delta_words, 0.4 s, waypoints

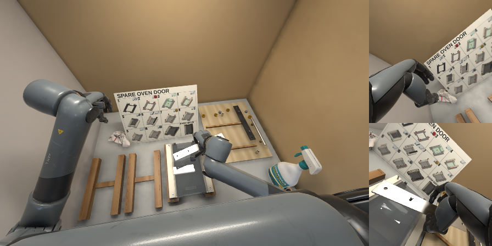R 73 623 298, 0 100 1, -25 -1 97, 16, tips 17 23 109, 26 66 109, 6 45 64, -14 42 57. L -303 426 338, 0 100 0, 14 0 -99, 35, tips 17 -21 123, 26 -72 125, 6 -73 125, -13 -40 66. Base. Camera 720, 0 82 57, 100 0 0

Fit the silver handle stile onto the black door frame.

R left 82 down 1 near 42 ccw 37 close 15t501506498i500493497m500500500r500500500 L right 0 close 1t500500500i500499499m500499500r500500500 B500500500
